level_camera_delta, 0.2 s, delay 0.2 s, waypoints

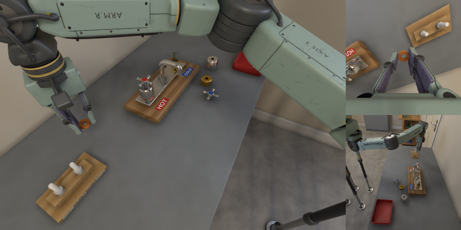R -230 337 271, 0 100 0, -84 0 -55, 25. Base. Camera 1243, -3 77 64, 100 3 0

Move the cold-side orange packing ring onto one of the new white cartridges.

R462523440500500501495
